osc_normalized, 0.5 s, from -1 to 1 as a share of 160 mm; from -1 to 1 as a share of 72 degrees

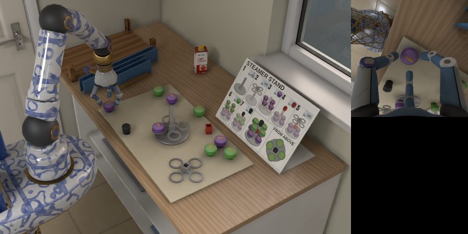R 406 235 63, 0 0 -100, 100 -5 0, 53, tips 0 -35 146, 29 17 146, -30 17 146. Camera -224 -1160 1192, 44 64 -63, 82 -57 0

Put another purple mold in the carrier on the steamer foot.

[0.005, 0.002, -0.117, 0.000, 0.000, 0.000, 0.25, 0.000, 0.000, 0.000, 0.000, 0.000, 0.000, 0.000, 0.000, 0.000]
